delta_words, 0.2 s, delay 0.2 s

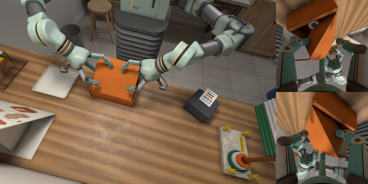R -115 503 367, 67 74 -9, 20 -6 98, 91, tips 0 -50 147, 44 24 146, -51 32 146. L 21 493 341, -66 75 9, -8 5 -100, 83, tips 0 50 147, 42 -24 147, -43 -25 146. Base. Camera 633, 9 87 49, 99 -11 0

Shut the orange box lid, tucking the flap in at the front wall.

R left 17 down 17 near 1 tipleft 1 close 16t500501500i497501500m518486499 L right 17 down 29 near 1 tipaway 0 close 2t500500500i495500499m500501500 B500500500
